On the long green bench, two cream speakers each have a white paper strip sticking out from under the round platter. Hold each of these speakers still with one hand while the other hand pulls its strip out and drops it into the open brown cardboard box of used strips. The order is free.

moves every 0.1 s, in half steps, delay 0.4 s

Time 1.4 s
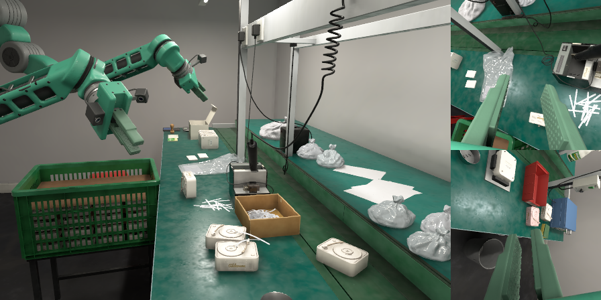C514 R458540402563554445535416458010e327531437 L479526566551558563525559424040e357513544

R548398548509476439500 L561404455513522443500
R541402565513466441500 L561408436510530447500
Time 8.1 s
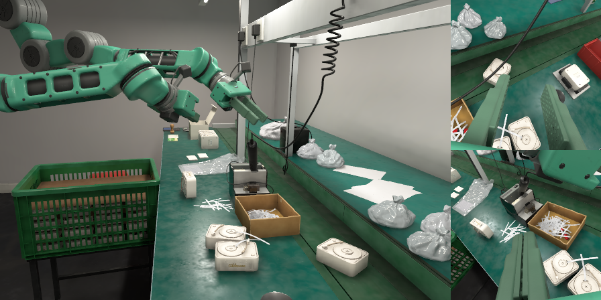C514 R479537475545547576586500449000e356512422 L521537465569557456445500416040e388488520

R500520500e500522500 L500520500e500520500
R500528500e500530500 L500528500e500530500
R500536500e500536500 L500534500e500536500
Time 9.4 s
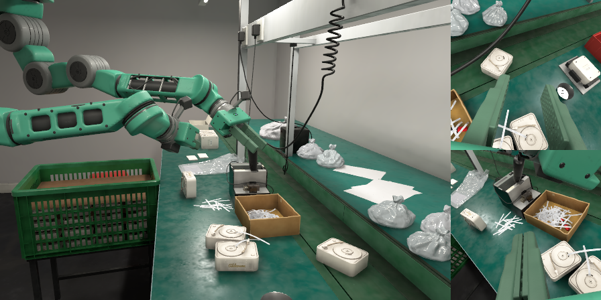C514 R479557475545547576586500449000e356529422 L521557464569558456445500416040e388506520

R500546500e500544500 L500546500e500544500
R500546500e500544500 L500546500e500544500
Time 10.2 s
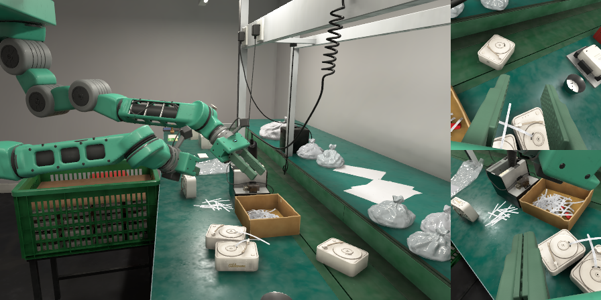C514 R479575475545547576586500449000e356547422 L521575464569557456445500416040e388524520

R500540500e500542500 L500540500e500542500
R500542500e500542500 L500542500e500542500
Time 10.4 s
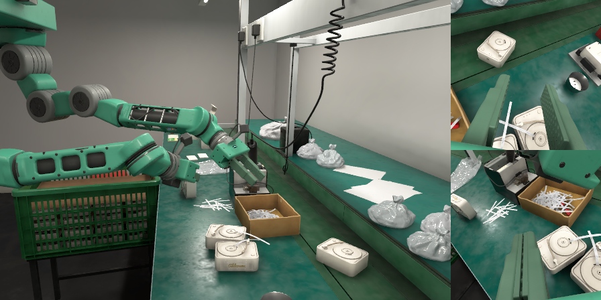C514 R479581475545547576586500449000e356554422 L521581465569558456445500416040e388531520

R500542500e500542500 L500544500e500542500
R500542500e500542500 L500540500e500542500
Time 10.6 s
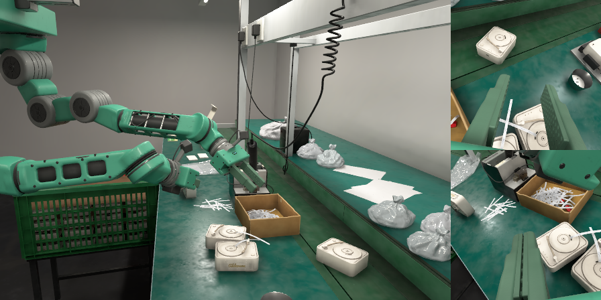C514 R479584475545547576586500449000e356556422 L521584464569557456445500416040e388533520

R500540500e500540500 L500542500e500542500
R500540500e500540500 L500540500e500540500
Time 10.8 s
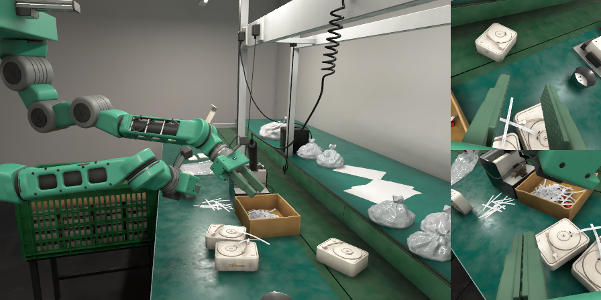C514 R479589475545547576586500449000e356562422 L521589464569558456445500416040e388539520

R500538500e500538500 L500538500e500538500
R500538500e500538500 L500536500e500538500
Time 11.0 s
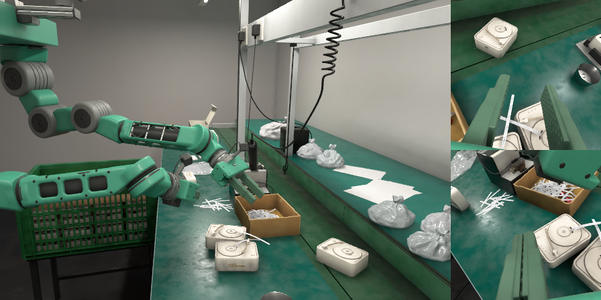C514 R479592475545547576586500449000e356565422 L521592464569557456445500416040e388541520

R500538500e500538500 L500538500e500538500
R500538500e500538500 L500538500e500538500
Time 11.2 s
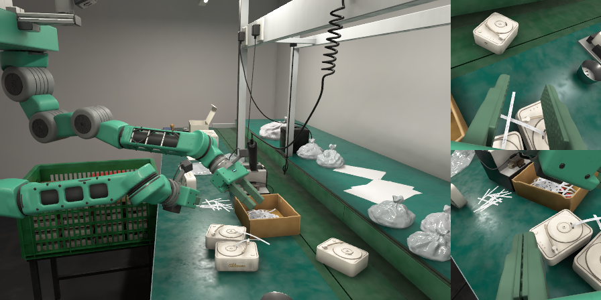C514 R479598475545547576586500449000e356571422 L521598464569558456445500416040e388548520

R500536500e500538500 L500536500e500538500
R500534500e500538500 L500536500e500538500
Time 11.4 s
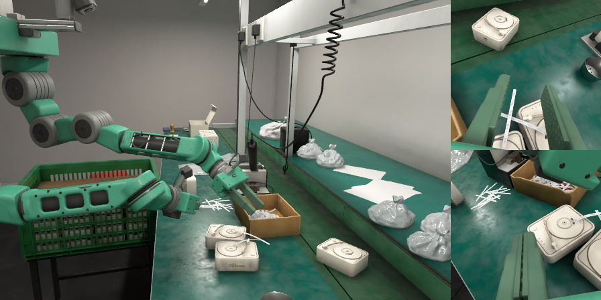C514 R479602475545547576586500449000e356575422 L521601464569557456445500416040e388552520

R500530500e500536500 L500530500e500534500
R500522500e500530500 L500522500e500530500
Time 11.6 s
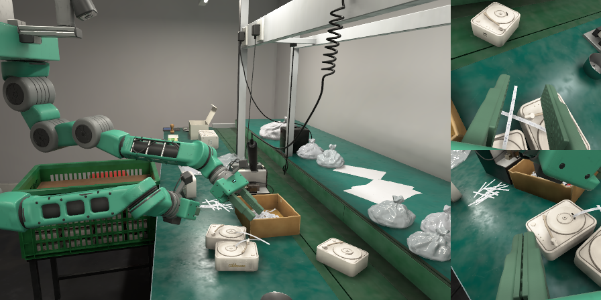C514 R479605475545547576586500449000e356579422 L521605464569557456445500416040e388556520

R500512500e500518500 L500512500e500518500
hold
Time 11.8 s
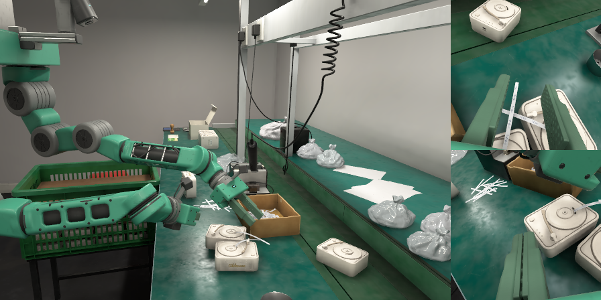C514 R479608475545547576586500449000e356581422 L521608464569557456445500416040e388558520

hold
R515510517e500498500 L520510493500498500479e520500493
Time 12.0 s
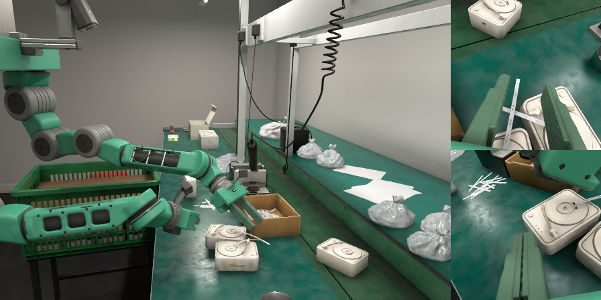C514 R479611475545547576586500449000e356585422 L521611464569557456445500416040e388561520

R532520534 L537522487
R545526545 L546530484
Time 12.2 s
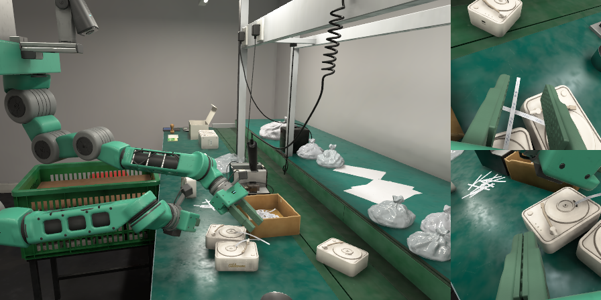C514 R479612475545547576586500449000e356587422 L521612464569557456445500416040e388564520

R545530545 L539532487498498500500
R525536531 L522534492
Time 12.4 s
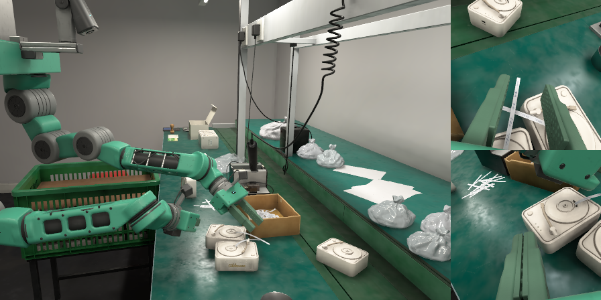C514 R479612475545547576586500449000e356587422 L522612464569557456446500416040e388564520

R506536511 L503532496
R496530499 L498526500
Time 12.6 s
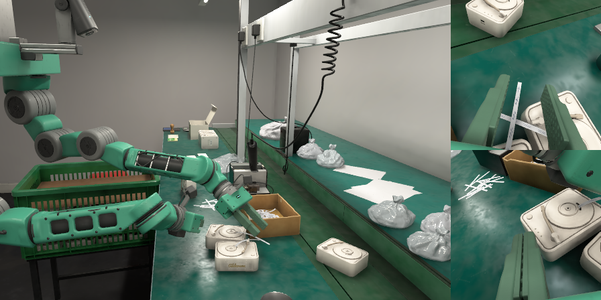C514 R482615480545547576586500449000e359587422 L526615463569558456446500416038e392563518

R496522497 L498524500
R498516500 L502512500
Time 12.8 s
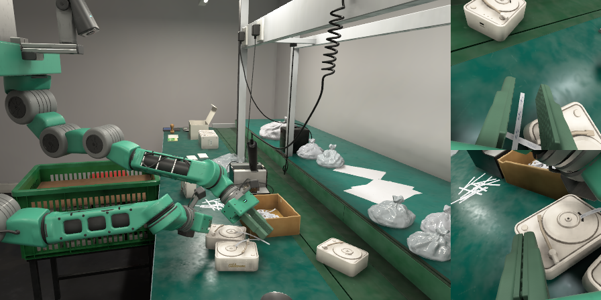C514 R488619485545547576586500450000e365588423 L530619461569557456447500415019e398561516

hold
R498516500
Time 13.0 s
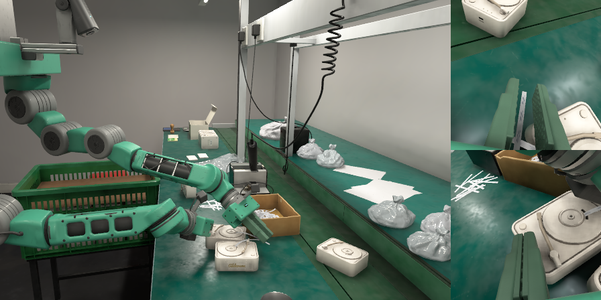C514 R487621485545547576586500449000e365588423 L530621461569557456447500415019e398561516

hold
hold
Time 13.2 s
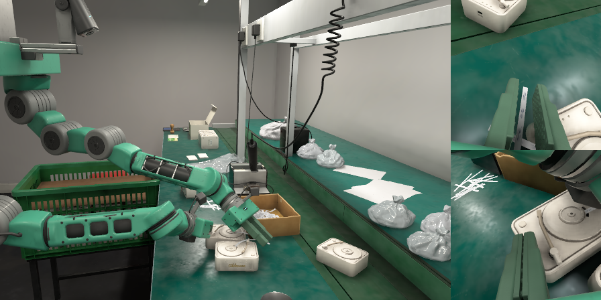C514 R487621485545546576586499449000e365588423 L530623461569557456447500415019e399562516

hold
hold
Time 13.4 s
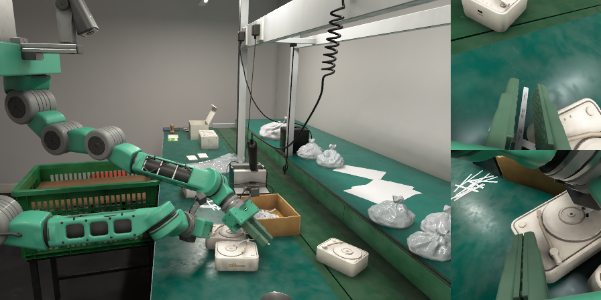C514 R487621485545546576586499449000e365588423 L530623461569557456447500415019e399562516

L498500500500500500481
hold
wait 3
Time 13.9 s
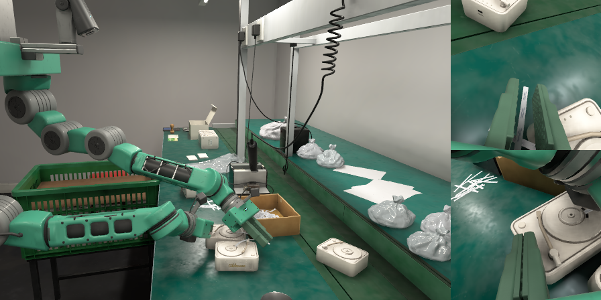C514 R488621485545546576586499449000e365588423 L530623461569557456447500415019e399562516

hold
hold
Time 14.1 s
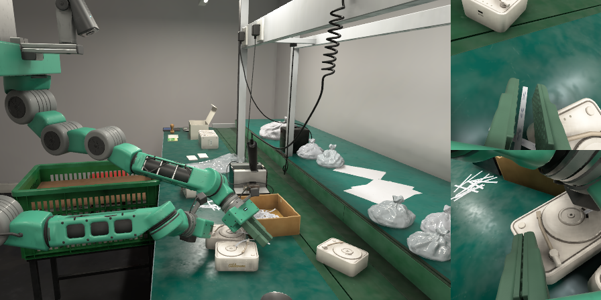C514 R488621485545546576586499449000e365589423 L530623461569557456447500415019e399562516

hold
hold
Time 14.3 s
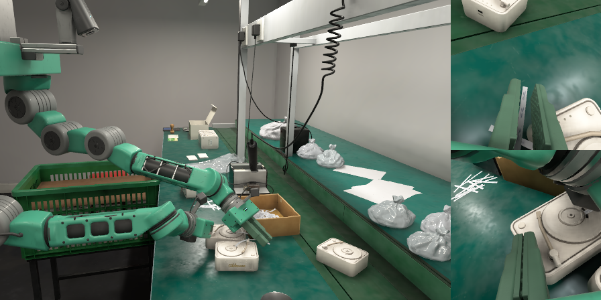C514 R488621485545546576586499449000e365589423 L530623461569557456447500415011e399562516

hold
hold
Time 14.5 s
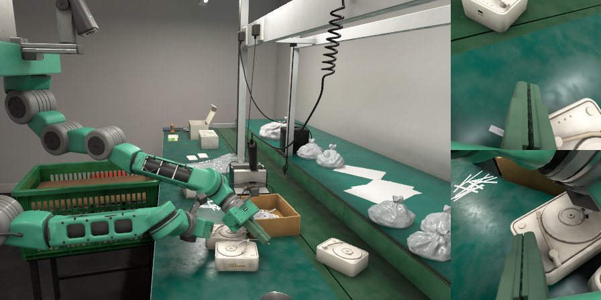C514 R488621485545546576586499449000e365589423 L530623461569557456447500415002e399562516

hold
hold
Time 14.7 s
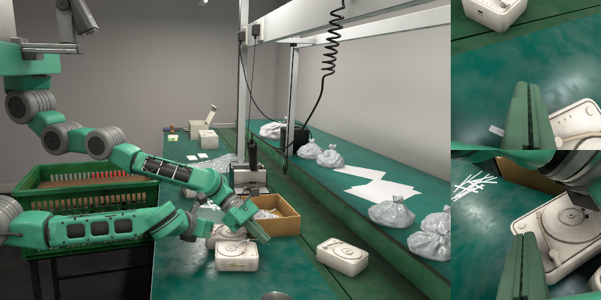C514 R488621485545546576586499449000e365589423 L530623461569557456447500415001e399562516

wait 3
L500500498
Re498500500 L507494493e507498495
L514484490
L517470487
L516462489
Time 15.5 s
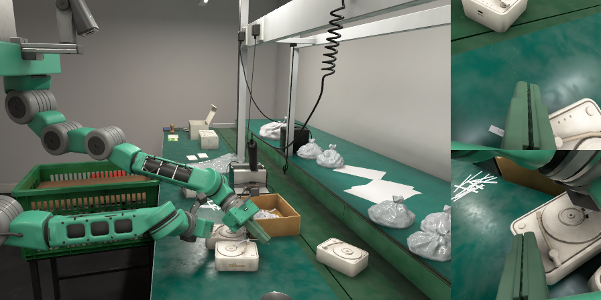C514 R488621485545546576586499449000e365589423 L530623461569557456447500415001e399562516

L512464490
L507468493
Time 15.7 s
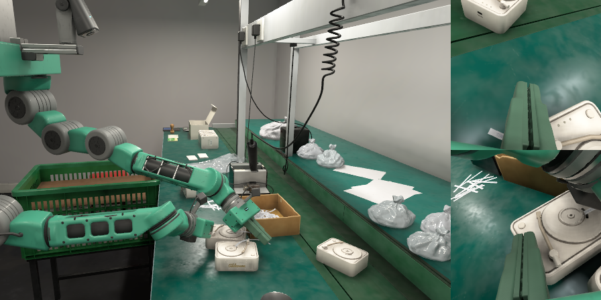C514 R488621485546546576586499449000e365588423 L532622460569557456447500415001e400562515

L503478496
hold
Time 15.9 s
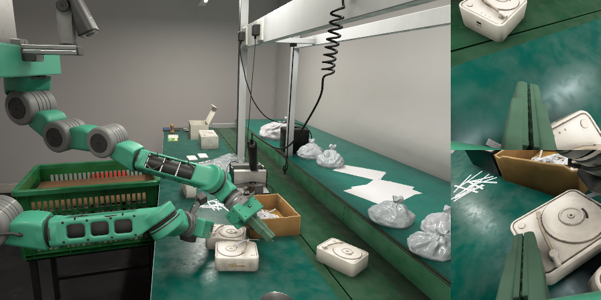C514 R488621485545546576586499449000e365588423 L533619459570557456447500415001e401560515

hold
hold
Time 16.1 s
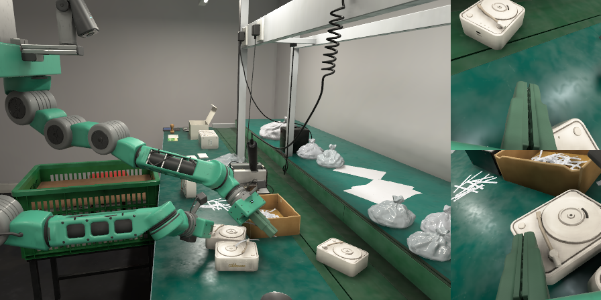C514 R488621485546546576586499449000e365588423 L535614458570557456447500415001e403556514

hold
hold
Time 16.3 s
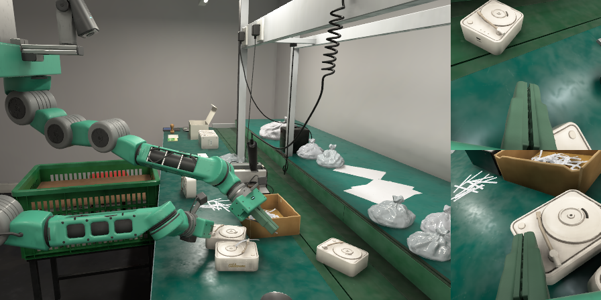C514 R488621485545546576586499449000e365588423 L535613458569557456447500415001e403556514

hold
L496502499
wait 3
R491496492 L501478514e492518509
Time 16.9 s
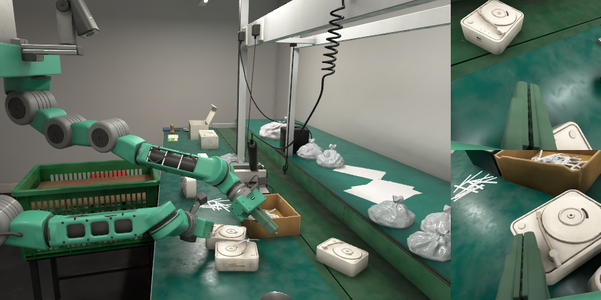C514 R488621485545546576586499449000e365588423 L535613458569557456447500415001e403556514

R492476486497500504500e494500497 L506456534500498498500e484532519
R514458480493506505500e512496500 L511452563499496496500e484540532
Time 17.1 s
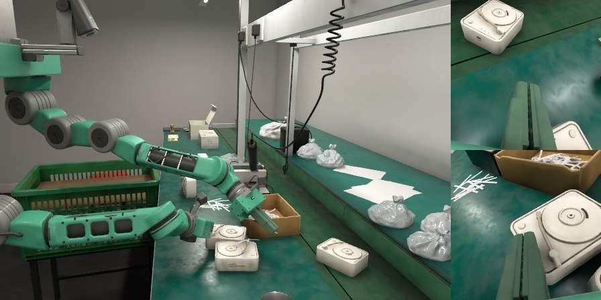C514 R488621485545546576586499449000e365588423 L535613458569557456447500415001e403556514

R542458481488510510500e538488505 L519462585497494493500e487534538
R570472484486514512500 L524478602497494493500e492528543
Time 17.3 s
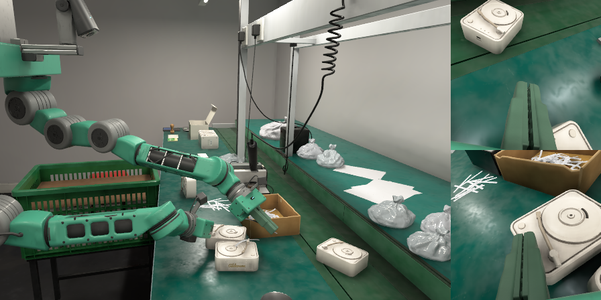C514 R488621485545546576586499449000e365588423 L535613459569557456447500415001e402557515

R584494485481516515500 L525486604497494493500e496520544
R586504484479518516500 L521500604497494495500e498514542
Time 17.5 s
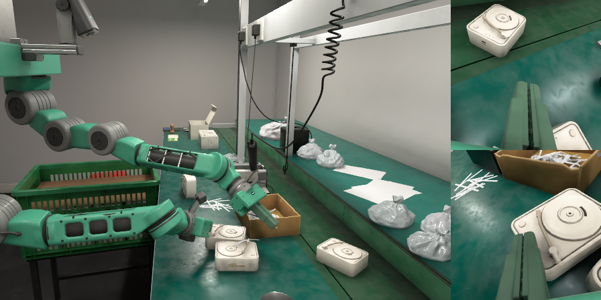C514 R487618483545548576586500449000e365588423 L535608463570557457448500415001e400561518

R586502484479518514500 L519504603495492493500e500512543
R583506483481518515500 L519512603495492493500
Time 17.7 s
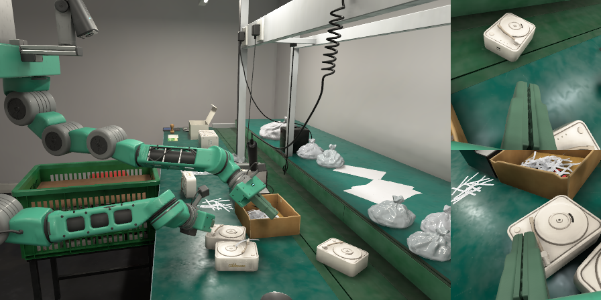C514 R490615481546551572584501446000e368587424 L536606470572555458449500414001e400563520

R576504484481516513500 L517520595497494495500
R564502485484514511500 L516522580499496496500
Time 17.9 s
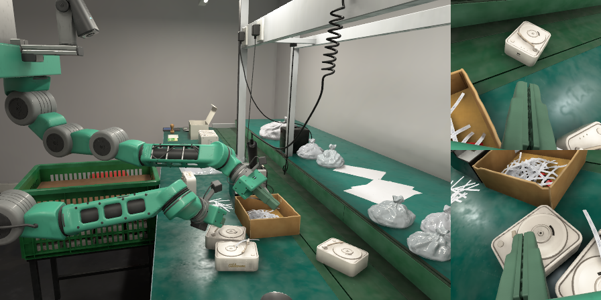C514 R499614480547558567581501442000e376584425 L539604481574553459451501413001e399565524

R549500491486510508500 L512520557499496496500
R523504494493506505500 L506512532
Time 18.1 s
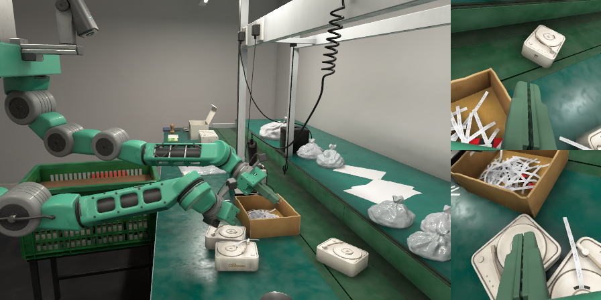C514 R510614478547567558577501436000e389578427 L542604494577550460454500411001e399567531

hold
R498504498
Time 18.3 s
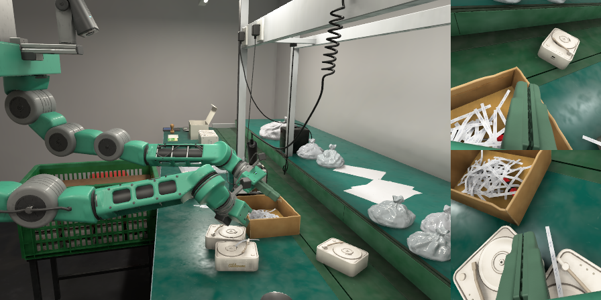C514 R516615476547571553574501432000e393575428 L543606501578549461455500411001e400567533

hold
R502498500
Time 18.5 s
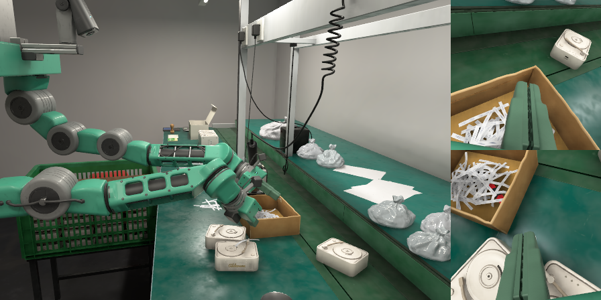C514 R522614475546575547571500429000e400571430 L545608509580547462457500410001e400568536

hold
hold
